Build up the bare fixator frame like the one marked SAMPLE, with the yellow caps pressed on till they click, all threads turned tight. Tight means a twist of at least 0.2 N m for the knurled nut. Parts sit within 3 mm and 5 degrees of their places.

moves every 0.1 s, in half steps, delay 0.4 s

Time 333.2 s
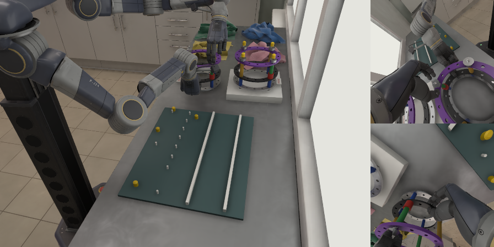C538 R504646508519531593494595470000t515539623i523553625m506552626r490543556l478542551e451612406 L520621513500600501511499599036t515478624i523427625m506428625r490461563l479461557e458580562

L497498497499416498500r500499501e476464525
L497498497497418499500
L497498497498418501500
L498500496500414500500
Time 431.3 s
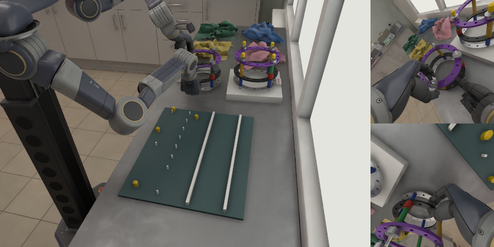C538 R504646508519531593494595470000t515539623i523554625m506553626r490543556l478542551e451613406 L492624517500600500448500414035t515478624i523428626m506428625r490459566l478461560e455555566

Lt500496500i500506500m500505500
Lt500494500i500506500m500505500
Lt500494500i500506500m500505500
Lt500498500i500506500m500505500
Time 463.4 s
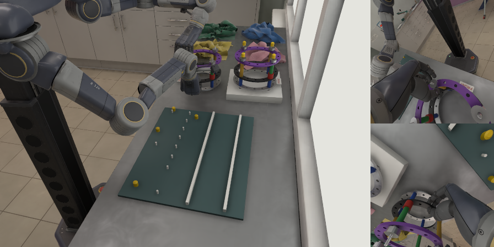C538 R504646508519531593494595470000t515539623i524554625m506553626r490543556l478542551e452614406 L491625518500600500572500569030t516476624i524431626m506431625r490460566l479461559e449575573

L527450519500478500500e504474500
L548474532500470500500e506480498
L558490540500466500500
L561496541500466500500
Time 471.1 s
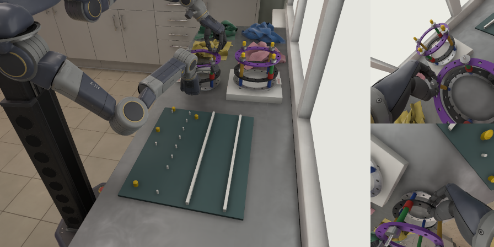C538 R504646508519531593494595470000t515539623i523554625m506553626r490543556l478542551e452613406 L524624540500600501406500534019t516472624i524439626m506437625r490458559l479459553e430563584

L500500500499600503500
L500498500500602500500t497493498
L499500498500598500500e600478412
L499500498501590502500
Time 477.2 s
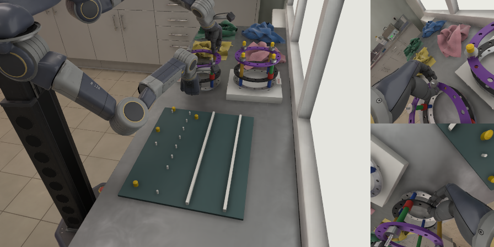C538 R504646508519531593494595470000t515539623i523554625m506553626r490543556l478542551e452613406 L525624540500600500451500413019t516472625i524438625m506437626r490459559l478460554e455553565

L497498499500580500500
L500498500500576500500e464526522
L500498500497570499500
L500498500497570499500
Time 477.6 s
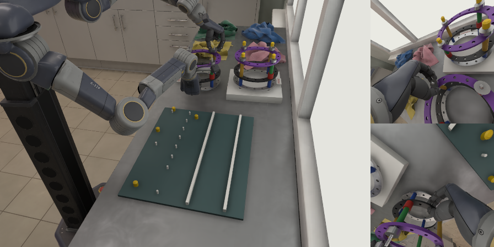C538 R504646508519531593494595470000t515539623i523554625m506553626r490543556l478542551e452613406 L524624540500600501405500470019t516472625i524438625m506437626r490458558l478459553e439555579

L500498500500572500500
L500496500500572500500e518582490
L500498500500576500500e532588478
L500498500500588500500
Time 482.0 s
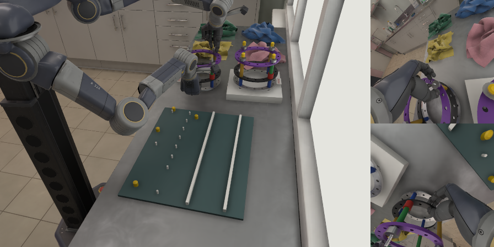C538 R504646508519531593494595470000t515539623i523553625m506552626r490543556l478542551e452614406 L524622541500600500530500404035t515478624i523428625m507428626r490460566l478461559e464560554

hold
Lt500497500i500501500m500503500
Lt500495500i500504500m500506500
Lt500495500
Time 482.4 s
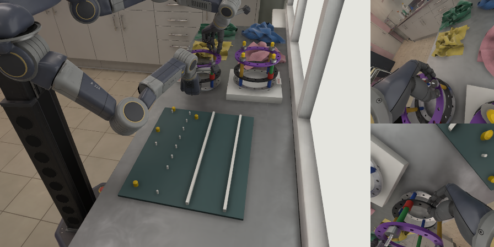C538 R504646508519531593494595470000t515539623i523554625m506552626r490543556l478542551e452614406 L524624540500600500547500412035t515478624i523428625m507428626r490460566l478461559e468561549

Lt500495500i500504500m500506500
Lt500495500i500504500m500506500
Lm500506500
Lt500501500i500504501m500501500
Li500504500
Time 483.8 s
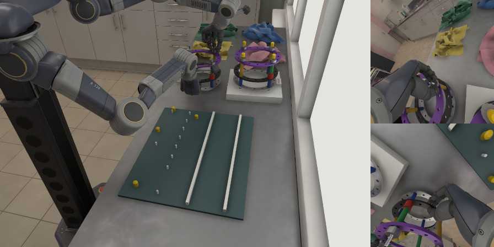C538 R504646508519531593494595470000t515539623i523554625m506552626r490543556l478542551e452614406 L524624540500600500546500411020t515472624i524438625m506437625r490460565l479461558e468561549

L497498499500604500500r500499498l500499499e440470564
L497498499500606500500t499493498l500500499e431496573
L496498500500606500500l500500499
L496498500500604500500m500503499r499499498l500500499
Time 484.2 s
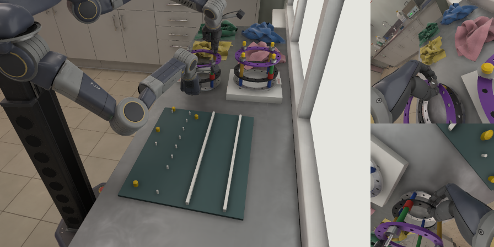C538 R504646508519531593494595470000t515539623i523554625m506552626r490543556l478542551e452614406 L524624540500600501489501401019t516472625i524438625m506438625r490460562l479460556e462556557

L497498499500596500500i499504499l500499499
L497498499500586500500e442514538
L497498499500580500500r500499499l500500499
L497498499497574499500
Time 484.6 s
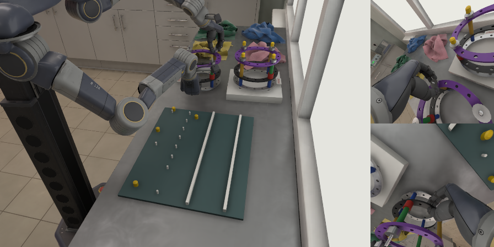C538 R504646508519531593494595470000t515539623i523554625m506552626r490543556l478542551e452614406 L524624540500600500421500439019t516472624i524438625m507438625r490459560l479460554e447553573

L499498498497568499500
L500498500500568500500
L500498500500570500500t499494499
L500496500500572500500t499495499i500503499e512584493
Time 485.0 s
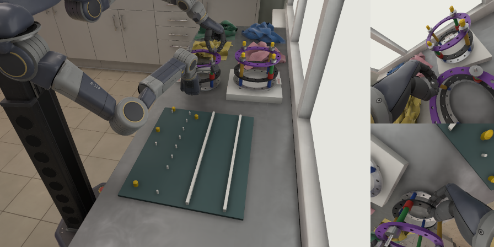C538 R504646508519531593494595470000t515539623i523554625m506552626r490543556l478542551e452614406 L524624540500600501400500500019t516471624i523438625m507437626r490458559l478459553e434556582

L498498501500576500500t498494499r500500501l501500501e533584480
L498498501500588500500t498492498i500504499l501500500
L497498499500598500500i499504499r500500499
L497498499503602501500t498493499r500500499
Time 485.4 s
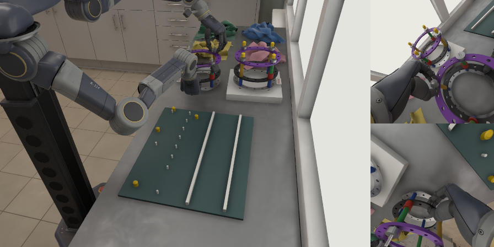C538 R504646508519531593494595470000t515539623i523554625m506552626r490543556l478542551e452614406 L524624540500600500413500550019t516472624i523438625m507438625r490458558l478459553e430567584

L497500497503604501500i499505499e602474428
L497500499501600502500t497494499
L497498499501594502500
L497498497503562501500
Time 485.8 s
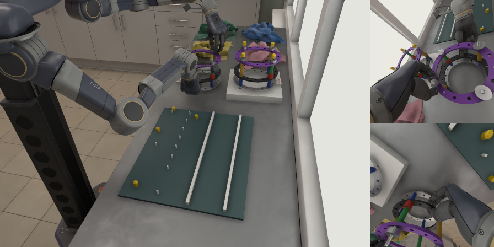C538 R504646508519531593494595470000t515539623i523554625m506552626r490543556l478542551e452614406 L524624541501600500464500593019t516471624i524437625m507437626r490458559l479459553e440579578

L497498497503524501500
hold
hold
L496498500t499496499i499504499
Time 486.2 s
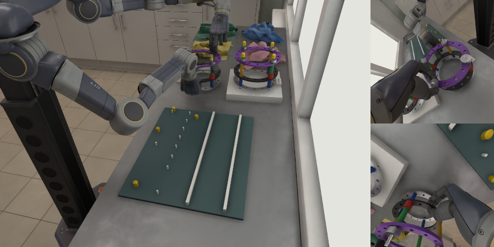C538 R504646508519531593494595470000t515539623i523553625m506552626r490543556l478542551e452614406 L525624540501600499533500594019t516471625i524437626m507437626r490458558l479459553e460574561

L496496500501496502500t500498499i500502499m500502499
L496494500501492502500t500501500i500499500m500499500
L495490498503488501500t500502500i500498500m500498500
L495486498502478499500t500503500i500497500m500497500e480496526
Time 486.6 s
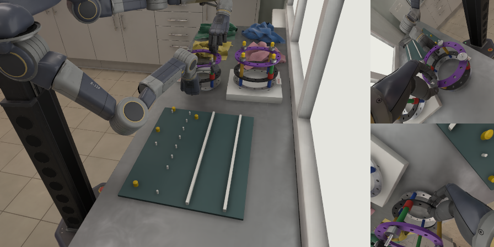C538 R504646508519531593494595470000t515539623i523554625m506552626r490543556l478542551e452614406 L525624540501600500538500593019t514471625i524437626m507437626r490458558l479459553e463573558

L495484498500462500500t500504500i500496500m500497500e467500540
L496490500500434500500t500506500i500492500m500493500r500500502l500500502e440512563
L495496498500408500500i499494500l500500503e415522577
L495496498500394500500t501503500
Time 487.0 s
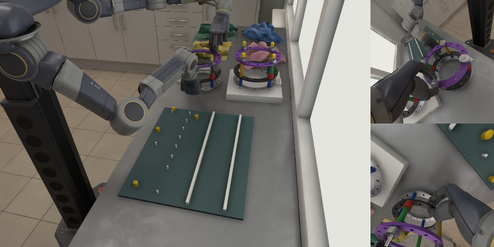C538 R504646508519531593494595470000t515539623i523553625m506552626r490543556l478542551e452614406 L525623540500600500531500595022t514472625i525435626m507434626r490458558l479459553e461573559

L497498497499394498500m500499500r500500502l500500503e414504558
L498496496499402498500e427480544
L498498496499410498500r500500502e450454530
L498498496499416498500r500500502l500500501
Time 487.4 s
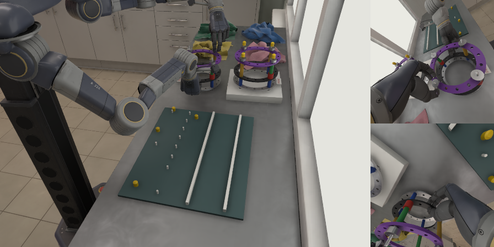C538 R504646508519531593494595470000t515539623i523553625m506552626r490543556l478542551e452614406 L524622541500600501476499597035t514478625i524428626m507428626r490458560l478459555e448575573

L497498497497422499500
L497498497497428499500r500500502l500501501
L497500497500426500500e514468492
L498498496500422500500r500501501
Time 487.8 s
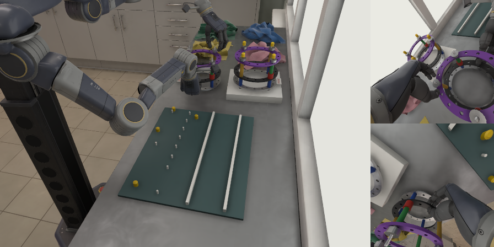C538 R504646508519531593494595470000t515539623i523553625m506552626r490543556l478542551e452614406 L524622541500600501418499557036t515478625i524428626m507427626r490458562l478459557e432571583

L500498496499420498500r500501501l501500501
L499498498499410498500
L499498498499398498500r500501501l501501501e574486454
L499498498500394500500
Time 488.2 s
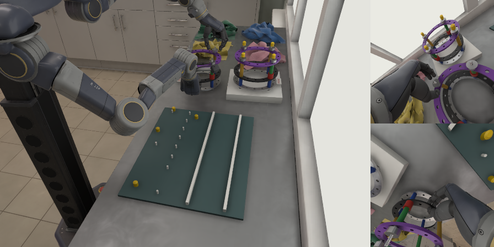C538 R504646508519531593494595470000t515539623i523554625m506553626r490543556l478542551e452614406 L524622540500600501400500503036t515478625i524428626m507427626r490458564l478460559e431560584

L499498498500392500500e588504430
L497498497498390501500
L497498497498390501500e576522422
L495500498499392503500
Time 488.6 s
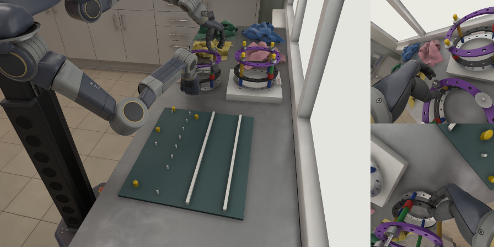C538 R504646508519531593494595470000t515539623i523554625m506553626r490543556l478542551e452614406 L524622540501600500422501438036t515478625i524428626m507427626r490460566l479461560e442556577

L495502498501394502500e555506420
L494508496501416502500e544496429
L498510496500446500500e526510454
L497512499500472500500e515516474
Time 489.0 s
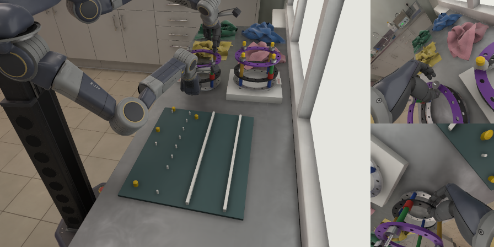C538 R504646508519531593494595470000t515539623i523554625m506552626r490543556l478542551e452614406 L525621540501600500492500400036t515478625i524428626m507427626r490460566l479461560e459559563

L496504500
hold
hold
hold
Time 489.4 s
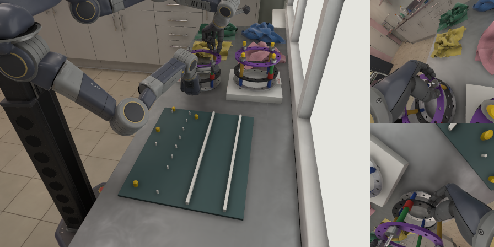C538 R504646508519531593494595470000t515539623i523553625m506552626r490543556l478542551e452614406 L525624540500600500545500411036t515478625i524428626m507427626r490460566l479461560e467561549

hold
Lt500495500i500506500m500507500
hold
Lt500495500i500507500m500507499
Lt500495500i500507499m500507499
Lt500495500i500507500m500506500
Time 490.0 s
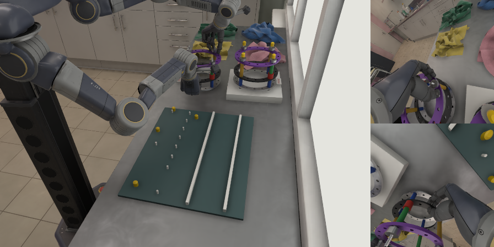C538 R504646508519531593494595470000t515539623i523554625m506552626r490543556l478542551e452614406 L524624540500600501547500412036t515478625i524428626m507428626r490460566l479461560e468561549

Lt500501500i500506500m500505500
Lt500497499i500501499m499501499
Lt500491498i499502499m499503498r500500498l500499498
L498500496500516500500i499501499r500500497l501500497
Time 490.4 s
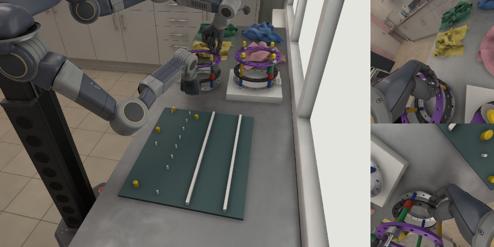C538 R504646508519531593494595470000t515539623i523554625m506552626r490543556l478542551e452614406 L524624540500600500547500411022t515473625i524437626m507437626r490460566l479461560e468561549

L497498499500558500500t501491498i499503499
L497496499500592500500i500504499m500504499r500500497l500500497e461470558
L496498500500602500500r500500497
L496498500500604500500t499493499l500500498e445470565
L497498499500604500500t498493498r500499498l500499498
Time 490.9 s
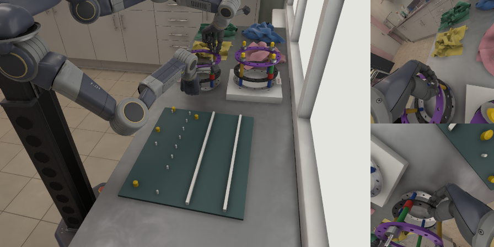C538 R504646508519531593494595470000t515539623i523554625m506552626r490543556l478542551e452614406 L525624540500600500542500409020t515472625i524437626m506437625r490460564l479461558e467561549

L497498499500606500500
L497498499500606500500e423518570
L497498499499600498500r499499498l500499499
L497498499499590498500
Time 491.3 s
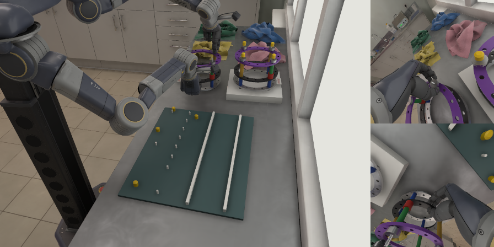C538 R504646508519531593494595470000t515539623i523554625m506552626r490543556l478542551e452614406 L524624540500600500470500405019t517472625i524438626m506438625r490460561l479461555e457554563

L497498499500584500500e445514534
L497498499500578500500
L498498501499572498500
L500498500497570499500
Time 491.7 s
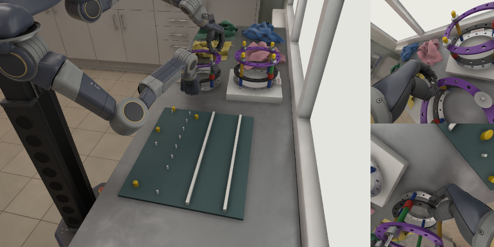C538 R504646508519531593494595470000t515539623i523554625m506552626r490543556l478542551e452614406 L524624540500600500411500455019t517472624i524438626m506438626r490459559l478460554e441556578

L500498500498570501500t497493499
L500498500500572500500
L500498500500574500500
L498498501501580502500
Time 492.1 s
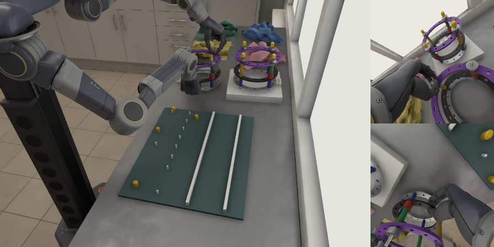C538 R504646508519531593494595470000t515539623i523554625m506552626r490543556l478542551e452613406 L524624540500600501401500513019t516472624i524438626m506438626r490458558l478459553e431560584

L497498499501590502500
L499500498499598503500
L499500498499602503500i498505498e596494433
L497498497501602502500
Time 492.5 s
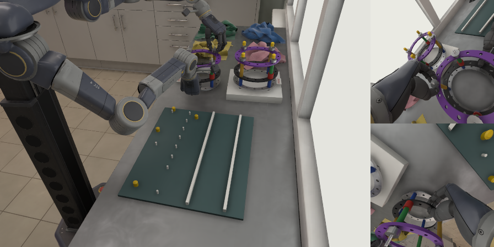C538 R504646508519531593494595470000t515539623i523554625m506552626r490543556l478542551e452613406 L524624540501600501422500563019t516472625i524438626m506438626r490458558l478459553e432572584

L497500499501598502500
L497498497501580502500
L497496497501542502500
hold
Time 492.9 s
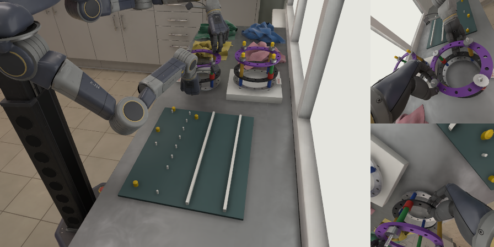C538 R504646508519531593494595470000t515539623i523554625m506552626r490543556l478542551e452613406 L524624541501600501483500599018t515471625i524437626m506438626r490458558l478459553e447576574

hold
Lt498496499i500505499
L495498498501496502500t500498499i500502499m500502499
L495494498501492502500t501501500i500499500m500499500
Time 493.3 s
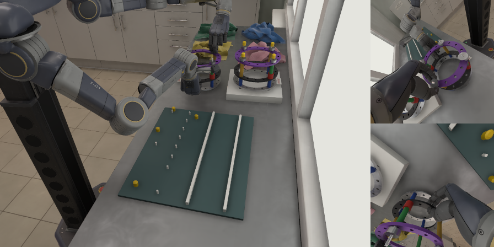C538 R504646508519531593494595470000t515539623i523553625m506552626r490543556l478542551e452613406 L525624540501600500537499593019t515471625i524436626m506438626r490458558l478459553e462572558

L495490498500488500500t500502500i499498500m500498500
L494484496500478500500t500503500i499497500m500497500
L494484496500462500500t500505500i500496500m500497500e473498540
L495490498500432500500t500507500i500493500m500492500r500500502l500501502e440508564
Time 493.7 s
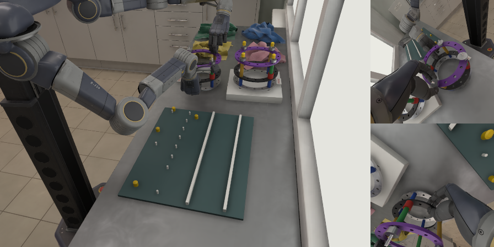C538 R504646508519531593494595470000t515539623i523554625m506552626r490543556l478542551e452613406 L525624540501600500537499593019t515471625i524436626m506437626r490458558l478459553e462572558

L495496498498406501500t500505500i500496500l501502503e414520578
L495496498497394499500m500496499r501503504l500501502
L497498497499394498500r501502504l500500502e414502558
L498498496499402498500l500500502e431474542
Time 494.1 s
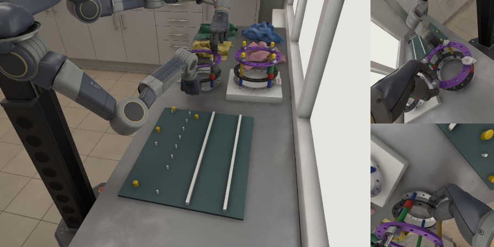C538 R504646508519531593494595470000t515539623i523553625m506552626r490543556l478542551e452614406 L525622540501600501520499598026t515474625i523432626m506434626r490458558l478459553e457572564

L498498496497410499500r500500502e452450529
L498498496497416499500r499499503l501501503
L498498496499424498500
L498496496499430498500
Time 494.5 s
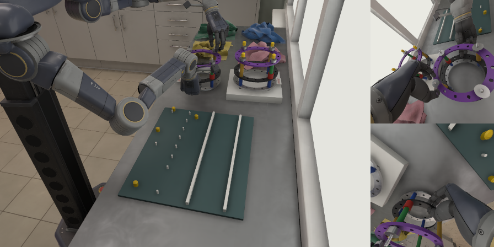C538 R504646508519531593494595470000t515539623i523554625m506552626r490543556l478542551e452614406 L524622541500600501448499585036t515479625i523428626m506428625r490461562l478460556e438575580

L497498497498430501500e514448487
L497500497498428501500e522494491
L498498496499426498500e532518489
L499498498499416498500
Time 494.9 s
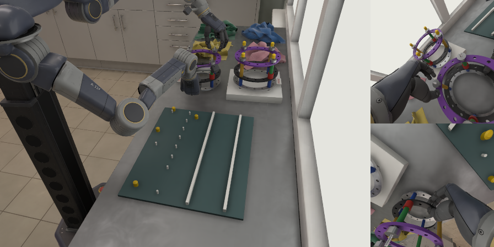C538 R504646508519531593494595470000t515539623i523554625m506552626r490543556l478542551e452614406 L524622540500600501407500538036t515479625i523428626m506428625r490460565l479461559e430562584

L499498498500404500500
L499498498500394500500e584492443
L499498498500392500500
L497498499500392500500e582510428
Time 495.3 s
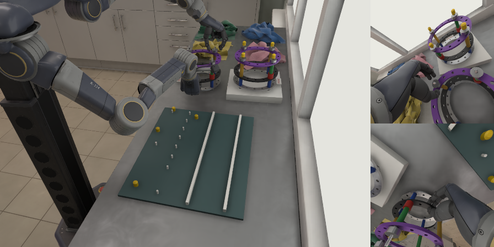C538 R504646508519531593494595470000t515539623i523554625m506552626r490543556l478542551e452613406 L524622540500600500401500485036t515479625i523428626m506428625r490460566l479461559e434558582

L497498497501390502500
L497498497501390502500e569522421
L494502496499392503500e561510418
L495506498498408501500e548500428
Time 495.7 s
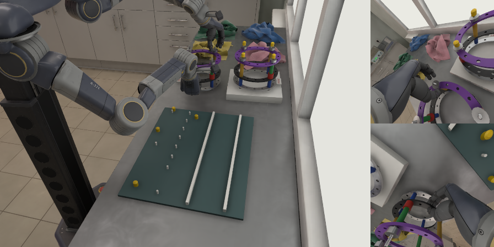C538 R504646508519531593494595470000t515539623i523554625m506552626r490543556l478542551e452614406 L525622540501600500439500421036t515479625i523428626m506428625r490460566l479461559e450557572

L497510497500436500500
L497510497500464500500
L495506498
hold
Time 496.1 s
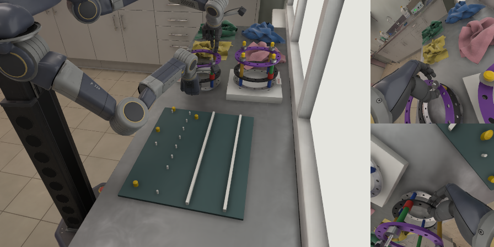C538 R504646508519531593494595470000t515539623i523553625m506552626r490543556l478542551e452614406 L524622540500600500517500401036t515479625i523428626m506428625r490460566l479461559e464560555

hold
hold
Lt500494500i500506500m500505500
hold
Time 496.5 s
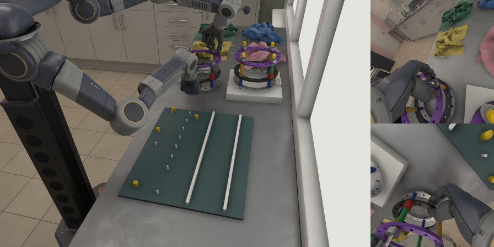C538 R504646508519531593494595470000t515539623i523554625m506552626r490543556l478542551e452614406 L524624540500600500547500412036t515479625i523428626m506428625r490460566l479461559e468562549

Li500506500m500505500
Lt500495500i500506500m500505500
Lt500495500i500506500m500505500
Lt500500499i500506500m500505500
Lt500501499i500501499m500505500
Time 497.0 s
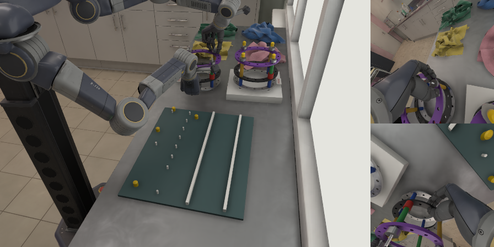C538 R504646508519531593494595470000t515539623i523554625m506552626r490543556l478542551e452614406 L524624540500600500547500411028t515475625i523433626m506432625r490460566l479461559e468562549

Lt501494498i500504498m500501499
Lt501489498i499504498m500501498r500500497l500499498
Lt501491499m500500499l501500497
L497498499500524500500t501493499r500500497l501500497
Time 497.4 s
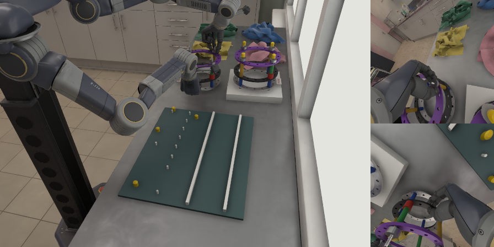C538 R504646508519531593494595470000t515539623i523554625m506552626r490543556l478542551e452614406 L524624540500600500547500411021t515473625i524438626m506437626r490460566l479461559e468562549

L497498499500566500500t501494499r500500497l500500498e475476539
L497498499502594499500m500502499l500499498
L496498500502604499500m500503499r500499498e452466562
L497498499500604500500l500499499
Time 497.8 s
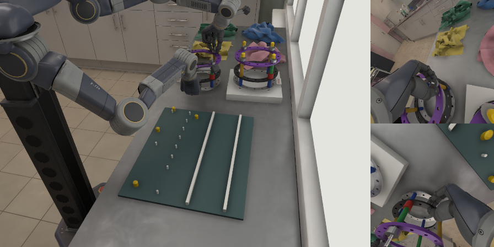C538 R504646508519531593494595470000t515539623i523553625m506552626r490543556l478542551e452614406 L524624540500600500544500410019t515471624i524437625m506436625r490460564l479461557e468562549

L497498499500604500500t499493498r500499498l500499499e435480567
L497498499500606500500r500499498
L497498499500606500500i500504499l500500499e419520571
L497498499500598500500
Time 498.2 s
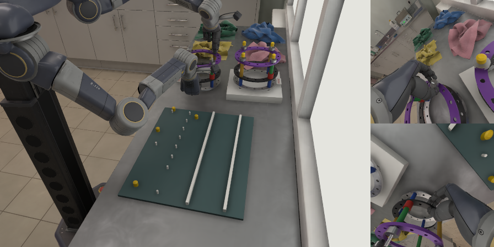C538 R504646508519531593494595470000t515539623i523554625m506552626r490543556l478542551e452614406 L524624540500600500475500403019t516471624i524438625m506437625r490460561l479460555e460556560

L498498501499588498500
L497498499500582500500
L497498499500578500500e465520519
L500498500497572499500
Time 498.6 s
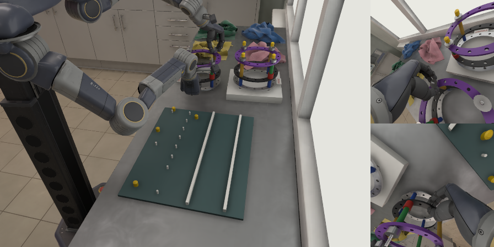C538 R504646508519531593494595470000t515539623i523554625m506553626r490543556l478542551e452614406 L524624540500600500413500450019t516471624i524438625m506437625r490459559l478459554e444555575

L500496500497570499500
L500498500500570500500
L500498500500572500500
L500498500500574500500t498493499r500499499l501500499
